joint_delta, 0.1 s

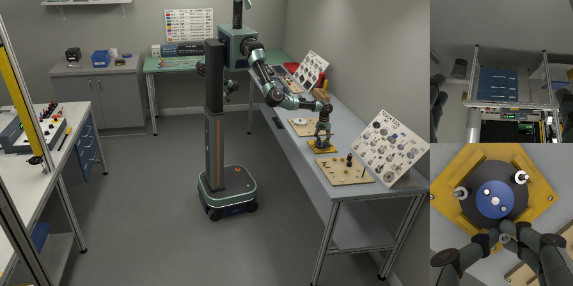R joints 3 47 73 43 -77 39, 422 -580 916, 6 -8 -99, 62 -77 10, 0, tips 0 -10 145, 12 7 146, -12 8 147. L joints -41 7 102 1 -111 84, -28 298 848, -76 10 -65, -14 -99 0, 126, tips 0 75 145, 12 -74 147, -12 -74 147. Torso joints 887. Base. Camera -720 -1947 1964, 25 80 -54, 95 -30 -1

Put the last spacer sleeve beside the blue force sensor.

R508484477485513488499t500507497i500496499m500491496 B500500500
